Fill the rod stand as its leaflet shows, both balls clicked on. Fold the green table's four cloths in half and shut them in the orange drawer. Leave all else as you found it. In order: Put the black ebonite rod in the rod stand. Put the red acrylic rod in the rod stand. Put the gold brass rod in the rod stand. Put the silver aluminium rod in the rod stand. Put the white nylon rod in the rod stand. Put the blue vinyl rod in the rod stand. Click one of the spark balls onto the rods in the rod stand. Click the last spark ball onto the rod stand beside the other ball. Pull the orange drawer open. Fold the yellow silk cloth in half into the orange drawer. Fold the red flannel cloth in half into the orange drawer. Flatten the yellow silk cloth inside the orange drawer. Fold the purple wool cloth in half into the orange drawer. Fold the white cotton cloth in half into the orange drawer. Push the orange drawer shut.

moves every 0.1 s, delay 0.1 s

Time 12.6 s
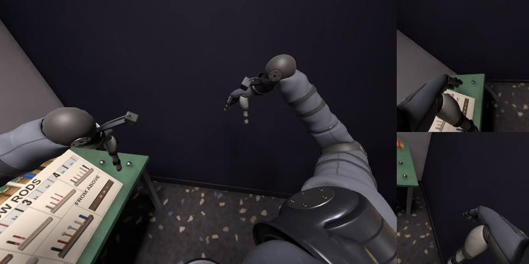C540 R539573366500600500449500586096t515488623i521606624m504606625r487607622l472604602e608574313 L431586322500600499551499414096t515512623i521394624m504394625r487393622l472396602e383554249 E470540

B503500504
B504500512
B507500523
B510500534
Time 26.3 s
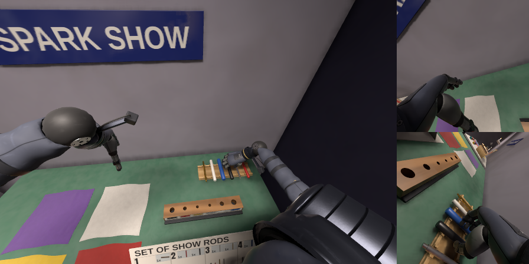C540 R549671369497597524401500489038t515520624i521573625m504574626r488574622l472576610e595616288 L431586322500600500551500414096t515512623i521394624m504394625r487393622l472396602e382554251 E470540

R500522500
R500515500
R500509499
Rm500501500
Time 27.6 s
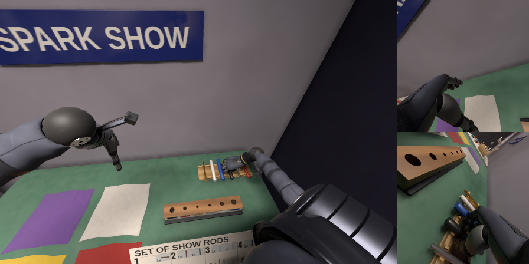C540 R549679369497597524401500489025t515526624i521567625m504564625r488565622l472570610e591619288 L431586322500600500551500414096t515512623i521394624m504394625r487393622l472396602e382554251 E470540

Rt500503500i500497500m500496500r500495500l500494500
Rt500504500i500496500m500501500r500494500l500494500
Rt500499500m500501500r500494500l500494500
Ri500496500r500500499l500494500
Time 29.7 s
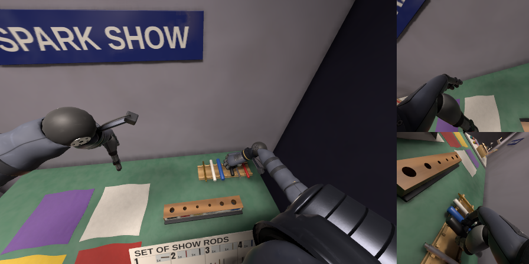C540 R549668369497597525401500489014t517531624i521560625m505561625r488559621l473558609e594617288 L431586322500600500551500414096t515512623i521394624m504394625r487393622l472396602e382554251 E470540

R500470499
R500474499
R500479499
R500484499t500527489
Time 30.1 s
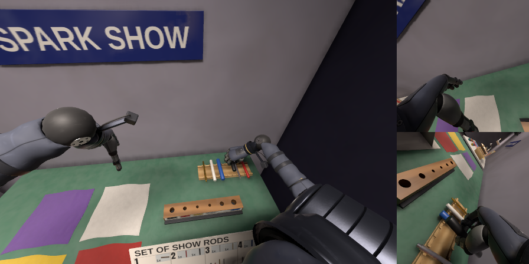C540 R549656368497597525401500489014t517531624i521560625m505561625r488559621l473558609e598613288 L431586322500600500551500414096t515512623i521394624m504394625r487393622l472396602e382554251 E470540

R500491499
hold
hold
hold
Re506493502
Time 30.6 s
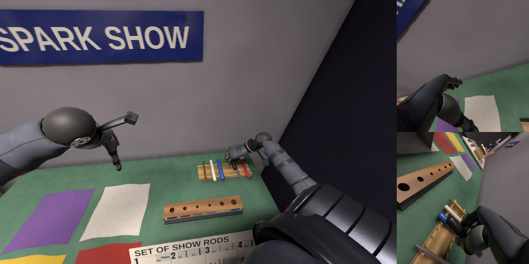C540 R549653368497597524401500489014t516531624i521560625m505561625r488559621l473558609e599612288 L431586322500600500551500414096t515512623i521394624m504394625r487393622l472396602e382554251 E470540

Re518480505
Re526469508
Re526464511
R500499500e522462512
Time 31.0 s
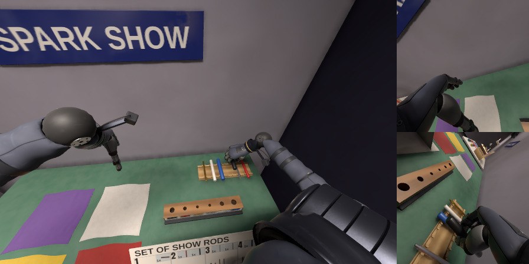C540 R549653368497597524401500489014t516531624i521560625m505561625r488559621l473558609e605605290 L431586322500600500551500414096t515512623i521394624m504394625r487393622l472396602e382554251 E470540

Re518462513
Re514463514
Re511463515
Re508464515
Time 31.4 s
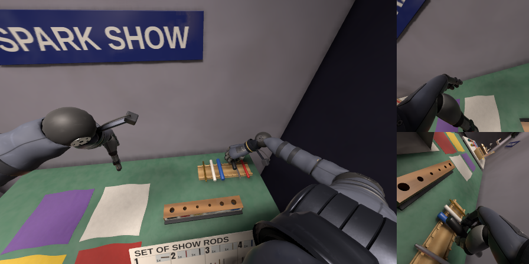C540 R549653368497597524401500489014t516531624i521560625m505561625r488559621l473558609e613589296 L431586322500600500551500414096t515512623i521394624m504394625r487393622l472396602e382554251 E470540

Re504467516
Re502470514
Re500475512
Rt499527489i499484494e499480510
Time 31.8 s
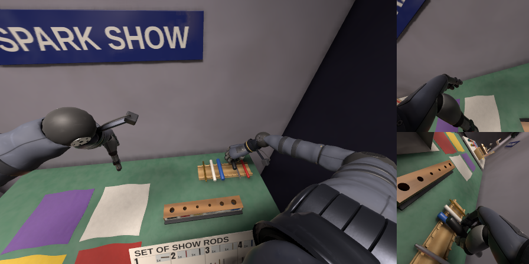C540 R549653368497597524401500489014t516531624i521560625m505561625r488559621l473558609e615574303 L431586322500600500551500414096t515512623i521394624m504394625r487393622l472396602e382554251 E470540

Re498484509
Re498488507
hold
hold
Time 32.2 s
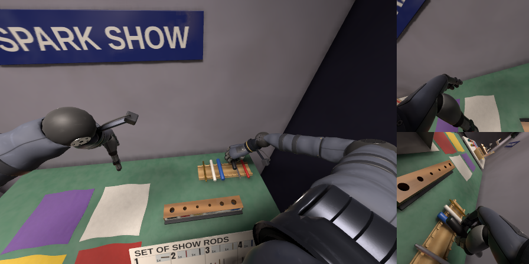C540 R549653368497597524401500489014t516531624i520560625m505561625r488559621l473558609e615567307 L431586322500600500551500414096t515512623i521394624m504394625r487393622l472396602e382554251 E470540

hold
R495498497497501501500
R490497494493503503500
R486495492488504504500
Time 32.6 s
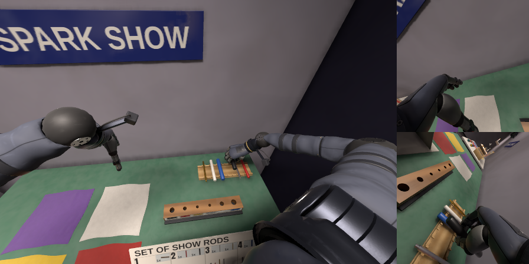C540 R549653368497597523401499490014t516531624i520560625m505561625r488559621l473558609e614567307 L431586322500600500551500414096t515512623i521394624m504394625r487393622l472396602e382554251 E470540

R483494491486505505500
R482494490485506506500
R482495489485506506500
R482495489485506506500
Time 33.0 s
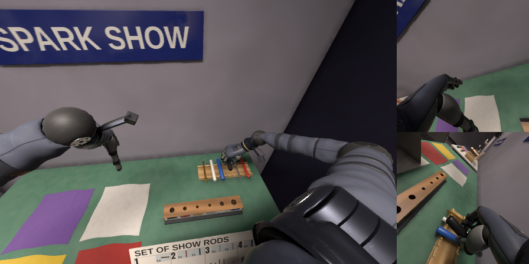C540 R542651363491599504400491498014t516531624i520560625m505561625r488559621l473558609e613572308 L431586322500600500551500414096t515512623i521394624m504394625r487393622l472396602e382554251 E470540

R482495489485506505500
R482495489485506505500
R482495489485506506500
R482495489485506506500t499527489m500491496
